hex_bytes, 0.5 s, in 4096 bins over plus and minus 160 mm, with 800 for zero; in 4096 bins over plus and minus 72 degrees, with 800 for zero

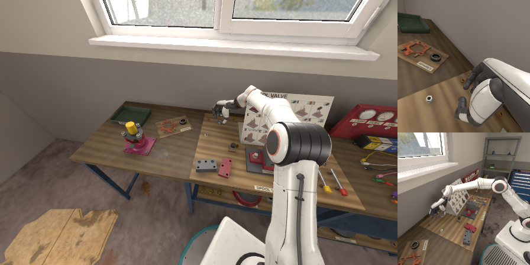R 125 599 671, -25 96 -11, -43 -1 90, 11, tips 24 43 154, 25 89 156, 9 62 105, -14 57 94, -30 56 85. Base. Camera 687, 0 73 68, 100 0 0

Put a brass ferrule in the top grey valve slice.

77DB2091378985D973E94800800800800800800800800800800800800800800800800800800
